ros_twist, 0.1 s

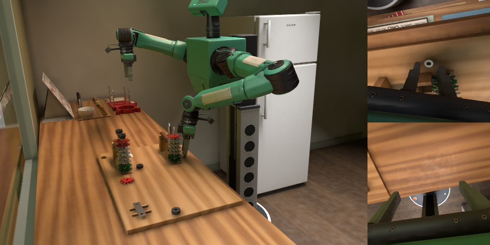R 494 -86 310, 0 0 -100, 0 -100 0, 110. L 359 380 52, 19 -5 -98, 28 96 0, 31. Base. Camera 768 1620 580, -30 -91 -30, -94 32 -4

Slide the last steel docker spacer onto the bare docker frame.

right_twist: {linear: {x: 0.000, y: 0.000, z: 0.000}, angular: {x: 0.00, y: 0.00, z: 0.00}}
right_gripper: {position: 0.110}
left_twist: {linear: {x: -0.004, y: -0.002, z: -0.048}, angular: {x: 0.00, y: 0.00, z: 0.00}}
left_gripper: {position: 0.031}
cmd_vel: {linear: {x: 0.000, y: 0.000}, angular: {z: 0.00}}
